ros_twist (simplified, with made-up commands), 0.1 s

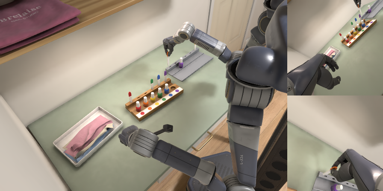R 579 -275 146, 9 -3 -100, 90 -42 9, 0, tips 15 38 123, 17 51 125, 6 45 63, -10 43 56, -22 42 51. L 394 349 158, 8 -4 -100, -86 50 -9, 21, tips 15 -28 124, 23 -65 125, 6 -65 125, -10 -40 66, -21 -39 59. Base. Camera 64 702 895, 43 -57 -70, -84 -53 -8

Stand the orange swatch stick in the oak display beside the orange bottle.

right_twist: {linear: {x: 0.027, y: 0.176, z: 0.001}, angular: {x: 0.00, y: 0.00, z: 0.00}}
right_gripper: {position: 0.000}
right_thumb: {thumb_x: 0.000, thumb_y: 0.000, thumb_z: 0.000}
right_index: {index_x: 0.000, index_y: 0.000, index_z: 0.000}
right_middle: {middle_x: 0.000, middle_y: 0.000, middle_z: 0.000}
right_ring: {ring_x: 0.000, ring_y: 0.000, ring_z: 0.000}
right_little: {little_x: 0.000, little_y: 0.000, little_z: 0.000}
left_twist: {linear: {x: 0.000, y: 0.000, z: 0.000}, angular: {x: 0.00, y: 0.00, z: 0.00}}
left_gripper: {position: 0.022}
left_thumb: {thumb_x: 0.000, thumb_y: 0.000, thumb_z: 0.000}
left_index: {index_x: 0.000, index_y: 0.000, index_z: 0.000}
left_middle: {middle_x: 0.000, middle_y: 0.000, middle_z: 0.000}
left_ring: {ring_x: 0.000, ring_y: 0.000, ring_z: 0.000}
left_little: {little_x: 0.000, little_y: 0.000, little_z: 0.000}
cmd_vel: {linear: {x: 0.000, y: 0.000}, angular: {z: 0.00}}
